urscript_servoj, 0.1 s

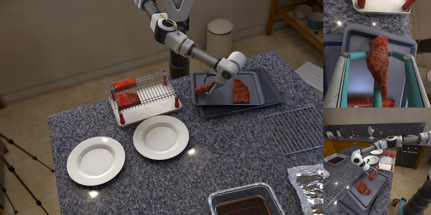R joints 84 -6 -104 42 -84 106 76, 510 48 43, -33 -36 -87, -86 49 13, 13, tips 0 -11 197, 10 16 199, 7 -4 192. Torso joints 455. Base. Camera 1710 -300 1258, -68 6 -73, 16 98 -7
servoj([1.4607, -0.1127, -1.8127, 0.7273, -1.4713, 1.8467, 1.3291])
rq_move(236)
set_thumb([0.000, -0.011, 0.197])
set_index([0.010, 0.016, 0.199])
set_middle([0.007, -0.004, 0.192])
set_torso([0.455])
set_base([0.000, 0.000, 0.0000])

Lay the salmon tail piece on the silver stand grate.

servoj([1.4520, -0.1183, -1.8146, 0.7072, -1.4709, 1.8467, 1.3132])
rq_move(255)
set_thumb([0.000, 0.001, 0.193])
set_index([-0.005, -0.003, 0.191])
set_middle([0.009, -0.005, 0.191])
set_base([0.000, 0.000, 0.0001])
